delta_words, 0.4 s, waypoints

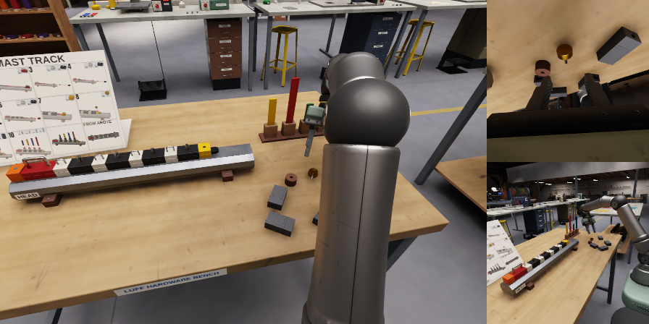R 202 402 492, -21 82 -53, 93 0 -37, 50. Base. Head -10 41. Camera 1330, 0 66 76, 100 0 0

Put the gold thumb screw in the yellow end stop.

R left 3 down 60 away 1 tipaway 0 B500500500
